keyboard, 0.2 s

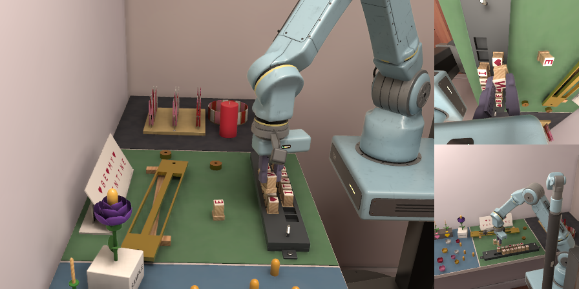R 113 447 851, -1 100 -1, -96 -1 -28, 18. Camera 540, 2 41 91, 100 -4 0

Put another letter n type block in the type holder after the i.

> d31 f11 s5 e11 x10
